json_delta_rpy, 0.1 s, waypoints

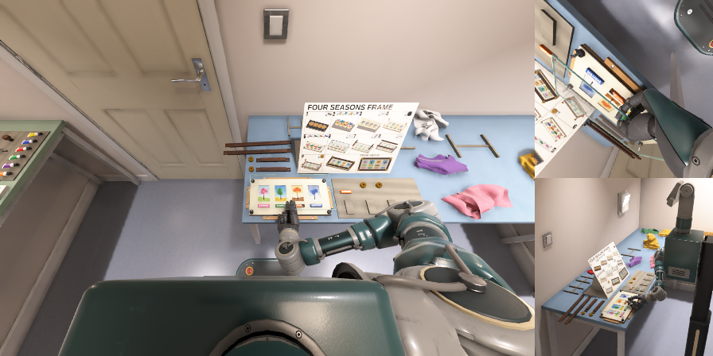R 348 -92 852, 100 1 -1, -1 -12 -99, 0, tips 17 46 122, 25 58 124, 2 56 123, -10 43 56, -22 42 51. Base. Head 0 62. Camera 116 -4 1494, 47 0 -88, 0 -100 0

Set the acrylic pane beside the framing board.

{"arm": {"position": {"x": -2.0, "y": 2.0, "z": 2.0}, "rotation": {"roll": 0.1, "pitch": -1.9, "yaw": 0.0}, "thumb": {"thumb_x": 0.9, "thumb_y": 37.3, "thumb_z": -26.1}, "index": {"index_x": -5.7, "index_y": -22.2, "index_z": -11.0}, "middle": {"middle_x": 3.4, "middle_y": -18.9, "middle_z": -11.0}, "ring": {"ring_x": -0.1, "ring_y": 0.2, "ring_z": -0.1}, "little": {"little_x": 0.8, "little_y": -0.9, "little_z": 0.0}}, "base": {"forward": -0.1, "left": 0.4, "turn_left": 0.0}, "head": {"pan": -0.4, "tilt": -0.1}}
